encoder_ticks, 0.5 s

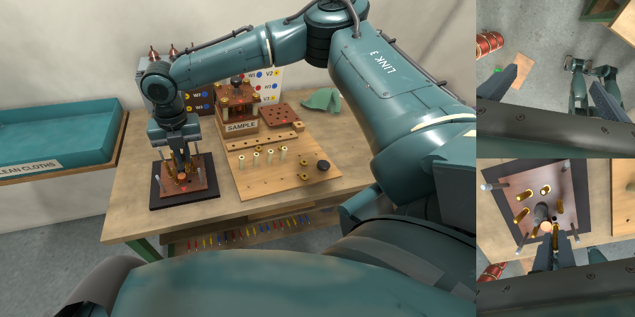R joints 103 25 -111 94 100 -74 82, 473 -90 129, 1 0 -100, -28 -96 0, 9. L joints 0 115 17 117 120 -93 32, 332 365 313, 0 0 -100, 0 -100 0, 110. Torso joints 386. Base. Head -30 48. Camera 98 -39 513, 58 -34 -74, -50 -87 0
3218,2336,782,3121,3191,1211,2979,9,2052,3352,2243,3383,3410,992,2411,110,386,0,0,2048,1708,2590

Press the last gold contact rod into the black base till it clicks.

3174,2323,767,3107,3155,1243,2987,0,2051,3352,2243,3383,3410,992,2411,110,386,0,0,2048,1708,2590
